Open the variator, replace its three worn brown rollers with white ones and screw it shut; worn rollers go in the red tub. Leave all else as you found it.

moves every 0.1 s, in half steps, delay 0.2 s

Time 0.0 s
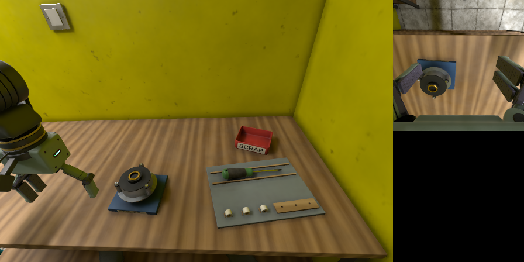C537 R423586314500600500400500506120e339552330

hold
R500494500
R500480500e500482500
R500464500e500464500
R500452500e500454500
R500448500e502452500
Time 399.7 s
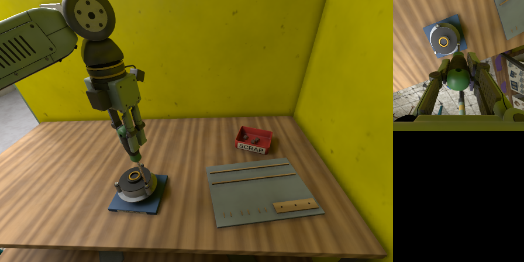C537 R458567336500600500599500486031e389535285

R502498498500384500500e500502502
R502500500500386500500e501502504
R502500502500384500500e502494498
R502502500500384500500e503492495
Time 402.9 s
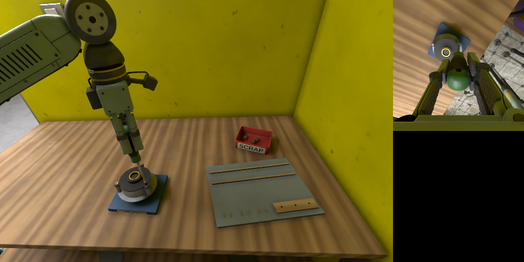C537 R457568337500600500520501402031e389541289

R500506502498568500500
R500506502500568500500e499512506
R500506502500568500500e497500496
R500506502500568500500
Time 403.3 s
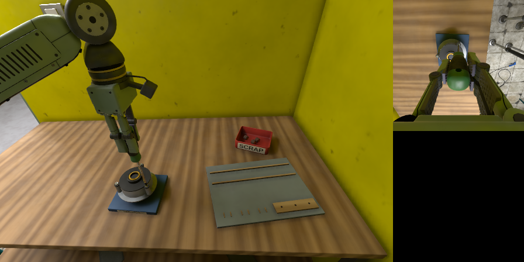C537 R457568337500600500471500404031e389542290

R500506500500568500500e498500498
R500506502500570500500e499496496
R500506502500570500500e500502500
R502506502500568500500e500496498
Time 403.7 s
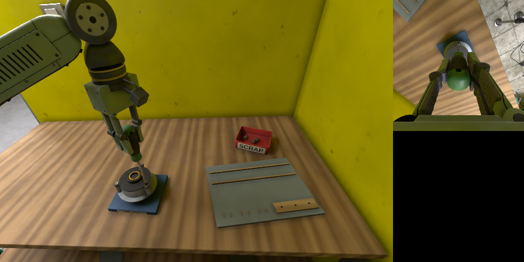C537 R457568337500600500429500430031e389541289

R502506500500568500500
R502506500500568500500e499512506
R500506500498570500500e500500498
R500506502498568500500
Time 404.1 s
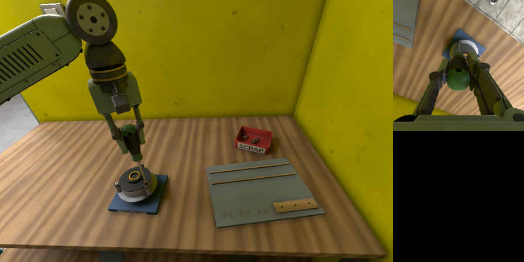C537 R458568337500600501406500466031e389542290

R500506500500566500500e498500498
R500506500500566500500e497494494
R502506500500568500500
R502506500500568500500
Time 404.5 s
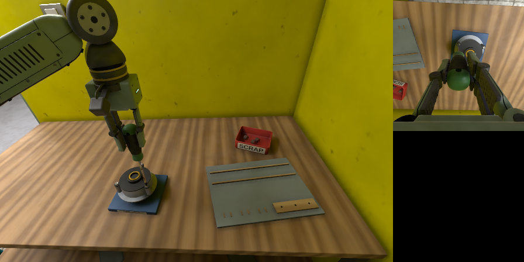C537 R458568337500600500402500520031e389541289

R500506500498572500500e499510504
R500506500500566500500e497496494
R500506500500542500500
R500506500500518500500
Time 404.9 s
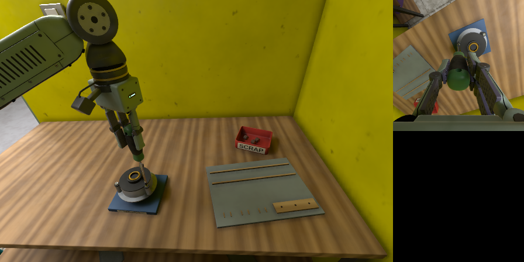C537 R458568337500600501421500561031e389543291

hold
hold
R500498500
R500492502498496500500
